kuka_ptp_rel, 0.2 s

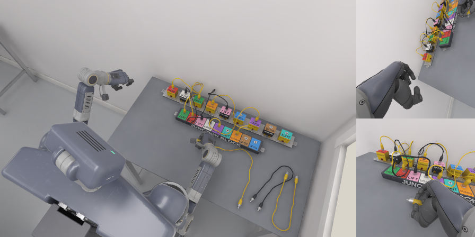R joints 51 8 -46 99 33 -66 6, 491 -143 31, 2 50 -87, 100 -3 0, 1, tips 15 35 106, 19 57 108, 6 45 63, -10 43 56, -22 42 51. L joints 48 45 -32 103 48 -96 -35, 521 291 228, 23 14 -96, -77 64 -9, 10, tips 17 -29 106, 17 -65 108, 6 -43 74, -10 -40 66, -22 -39 60. Torso joints 640. Base. Camera -15 -319 1236, 42 24 -87, 45 -89 -3

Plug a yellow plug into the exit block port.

R: PTP_REL {A1 1.58, A2 3.93, A3 -3.62, A4 3.35, A5 -1.45, A6 -3.55, A7 4.62}
R: GRIP(0.0)
L: PTP_REL {A1 -0.04, A2 0.16, A3 0.05, A4 -0.03, A5 0.07, A6 -0.10, A7 0.09}
SET_torso({t1 -0.9})
